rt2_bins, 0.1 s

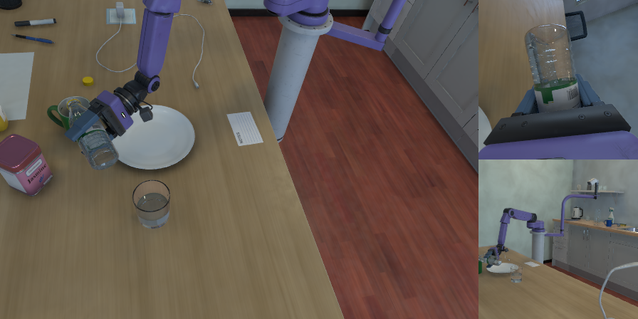R 613 -359 118, 94 -26 -23, 19 -18 96, 62. Camera 994 56 742, -61 -10 -78, -32 94 13

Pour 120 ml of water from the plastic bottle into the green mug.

0 128 128 128 128 128 128 93
